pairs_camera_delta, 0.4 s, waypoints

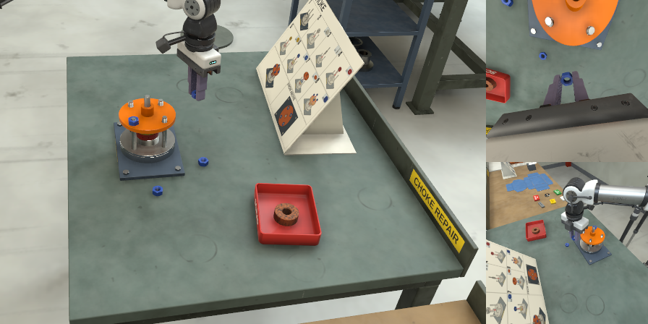R -109 -165 1375, -9 78 62, -59 -54 59, 21. Base. Camera 896, 10 -78 -62

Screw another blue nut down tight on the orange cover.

position x=-49 y=-29 z=-18 rotation rx=+4.4 ry=-37.6 rz=-29.9 grip=-21 | base forward=+0 left=+0 turn_left=+0.0
